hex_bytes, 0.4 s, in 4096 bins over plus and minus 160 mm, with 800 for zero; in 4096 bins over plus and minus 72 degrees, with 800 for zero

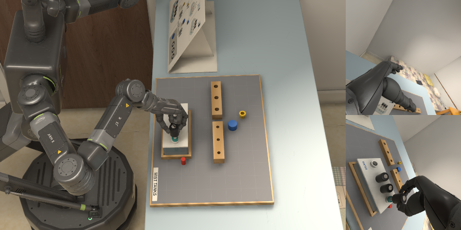R -99 1485 1155, 16 94 -29, 90 -2 43, 24, tips 15 27 125, 24 67 126, 6 66 125, -11 42 56, -22 42 51. L -22 1222 1636, 22 24 -94, -97 -5 -24, 96, tips 15 12 123, 21 -106 124, 4 -106 125, -13 -107 122, -28 -104 102. Base. Camera 1637, -5 77 63, 100 7 0

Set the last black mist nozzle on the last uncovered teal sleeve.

84B7F58F97F2807805E65800800800800800800800800800800800800800800800800800800800800800000800800800800800800800800800800800800800800800800800800
